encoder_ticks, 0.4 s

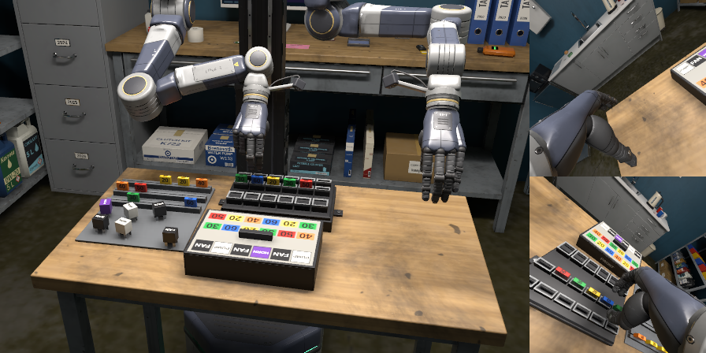R joints -3 58 -85 106 22 -107 93, 367 82 993, 1 1 -100, 100 2 1, 34, tips 15 22 124, 24 71 125, 6 71 125, -10 40 66, -21 39 60. L joints 76 91 -91 79 88 -52 5, 548 455 1071, 0 -1 -100, -100 -1 0, 96, tips 15 12 123, 21 -106 124, 4 -106 125, -13 -107 122, -28 -104 102. Torso joints 664. Base. Camera 1526 317 1566, -87 -16 -46, -19 98 0
2014,2713,1084,3251,2296,828,3101,34,15,22,124,24,71,125,6,71,125,-10,40,66,-21,39,60,2911,3078,1009,2951,3048,1457,2109,96,15,12,123,21,-106,124,4,-106,125,-13,-107,122,-28,-104,102,664,0,0,2048

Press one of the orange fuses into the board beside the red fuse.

2292,2690,955,3441,2272,854,3055,34,15,23,124,24,71,125,6,72,125,-10,40,66,-21,39,60,2912,3079,1010,2950,3050,1456,2108,96,15,12,123,21,-106,124,4,-106,125,-13,-107,122,-28,-104,102,662,0,0,2048
